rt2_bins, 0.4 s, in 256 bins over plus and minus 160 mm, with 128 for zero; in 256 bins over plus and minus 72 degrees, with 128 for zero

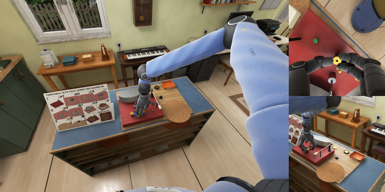R 674 -67 949, 1 4 -100, -74 68 2, 11, tips 0 -21 158, 15 14 160, -15 12 160. Base. Head -7 46. Camera 138 -14 1679, 69 -8 -72, -12 -99 0

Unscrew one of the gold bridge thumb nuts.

0 128 128 128 126 126 204 255 128 128 128 128 128 128 128 128 128 128 128 128 128 128
